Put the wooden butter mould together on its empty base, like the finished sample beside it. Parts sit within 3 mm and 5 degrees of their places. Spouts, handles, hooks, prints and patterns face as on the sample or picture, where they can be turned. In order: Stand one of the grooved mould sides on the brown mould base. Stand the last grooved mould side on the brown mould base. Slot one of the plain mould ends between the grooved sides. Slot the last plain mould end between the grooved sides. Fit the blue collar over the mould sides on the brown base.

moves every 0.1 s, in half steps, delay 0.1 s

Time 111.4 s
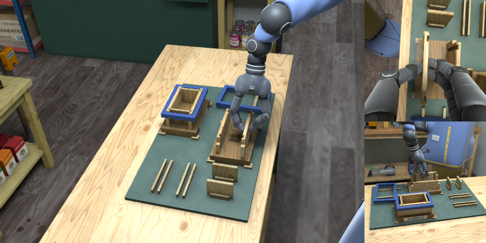C539 R538723517485594469404494528006t500484675i515512677m485512678e653620581

R500488497
R500486497
R500488497
R500492497
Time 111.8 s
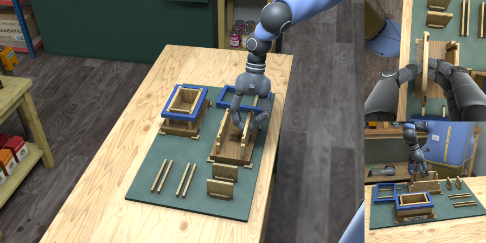C539 R538722517485594469404494528006t500484675i515512677m485512678e653619580

hold
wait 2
R501500496
R501504496502500501500
R501506496
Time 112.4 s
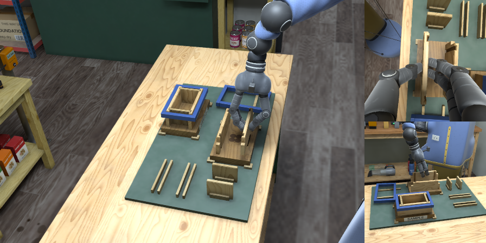C539 R538722516485594469404494528006t500484675i515512677m485512678e653619580

R501506498
R501506498
R500508497
R500508497
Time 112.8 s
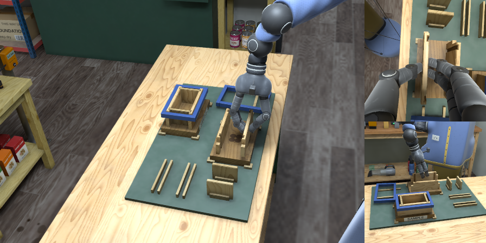C539 R538723516485594470404493528006t500484675i515512677m485512678e653620581

R501510496
R500498497
hold
R499498494
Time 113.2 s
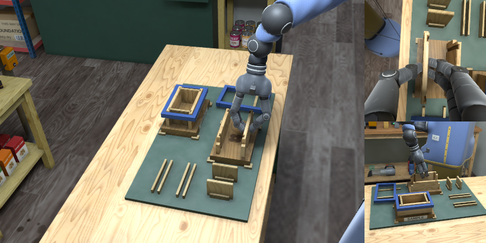C539 R538723517484594470404493528006t500484675i515512677m485512677e653621581

hold
hold
hold
R500490497
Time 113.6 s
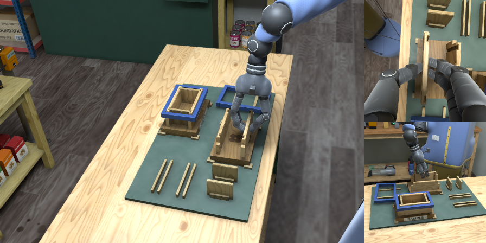C539 R538723516485594470404493528006t500484675i515512677m485512677e653621581

R500482497
hold
hold
hold
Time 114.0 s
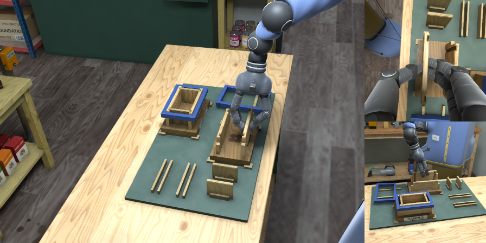C539 R538721516485594470404493528006t500484675i515512677m485512677e654620581

hold
R500496497
R500498500
R498500503500502500500
R496504505
R496504505502502501500
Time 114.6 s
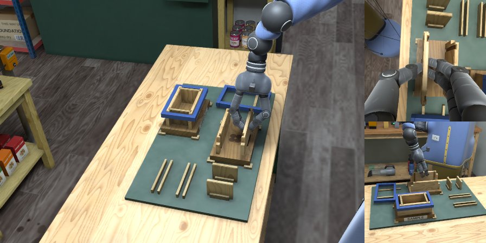C539 R538722517484594470404493529006t500484675i515512677m485512677e654620581

R499504502
R501506498
R500508497
R500506497
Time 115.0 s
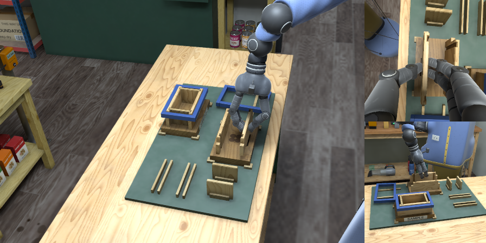C539 R537723518484594470405493529006t500484675i515512677m485512677e654621581

R500510497
R500498497
hold
hold
R500498497
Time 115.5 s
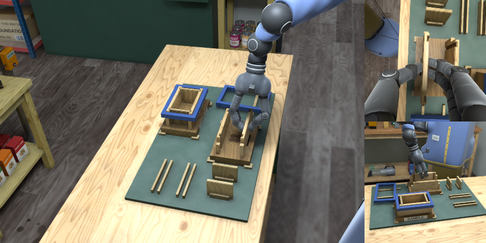C539 R537723518484594470405493529006t500484675i515512677m485512677e654621581

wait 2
R501494498
R501490498
R504490501
R508492503500498500500
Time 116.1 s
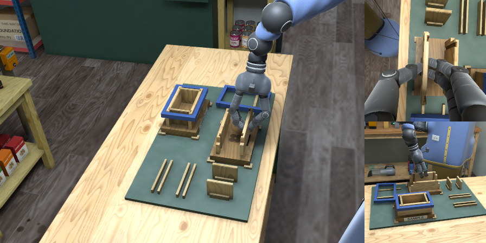C539 R538722518484594470405493529006t500484675i515512677m485512677e654621581

hold
hold
hold
R500500497
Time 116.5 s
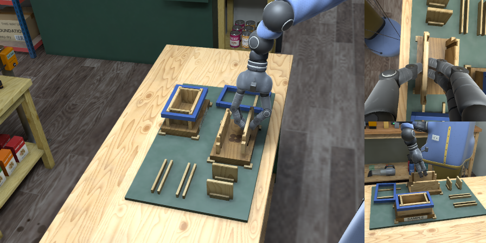C539 R539722519484594470404493529006t500484675i515512677m485512677e655621581

R501504496
R501506496
R500506497
R500506497
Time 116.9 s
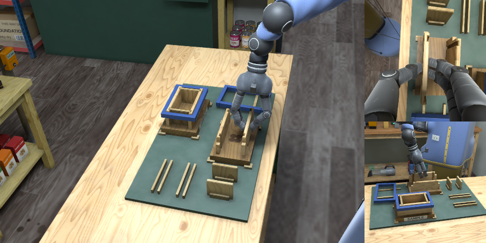C539 R539723519484594470404493529006t500484675i515512677m485512677e655622582

R500508497
R500508497
R500506497
R501506498
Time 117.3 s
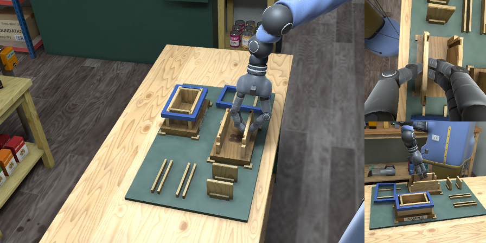C539 R539725519484594470404493529006t500484675i515512677m485512677e655623582

R501508498
R500506497
hold
hold
Rt500512495i500490496m500489495
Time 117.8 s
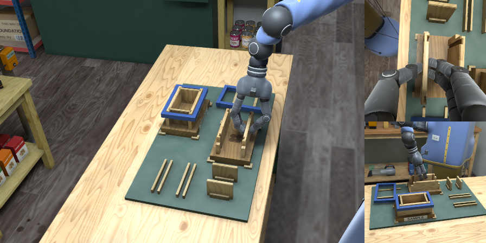C539 R539727519484594470404493529006t500484675i515513677m485512677e654624583

R500498497t500499500i500499500m500499500
Rt500499500i500501500m500501500
R500494497t500498500i500503500m500503500
R500484497t500497500i500504500m500504500e507490498
R499470494t500492500i500510500m500511500e505482494
R493452482504492498500t500488500i500512500m500513500e489466484
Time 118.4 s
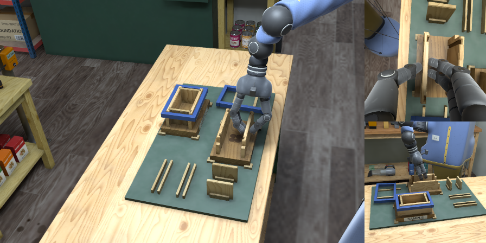C539 R539725519484594470404493529014t500480676i515516678m485516678e655622582

R483442465507482498500t500492500e464450468
R472450447515464496500
R466466435522448497500t500499501
R463480425526442499500
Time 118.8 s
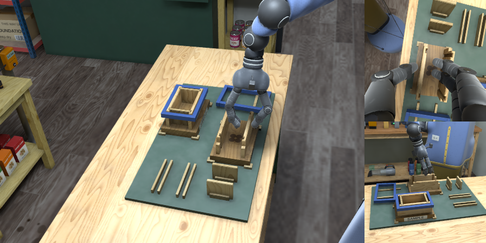C539 R535715512489596474401493514034t500471676i515527678m485527678e646612575

R465486424528440503500e400426413
R466490425528440506500e411430409
R467494423527440508500e422442414
R467498423524438511500e436454422
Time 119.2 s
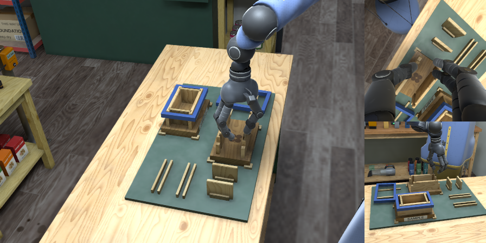C539 R527712495497600494408494462035t500470677i515527678m485528678e620592552

R466498425522438514500e448460429
R468502426521440518500e458468439
R469506427519440522500e467476451
R471510429514442521500e473488465
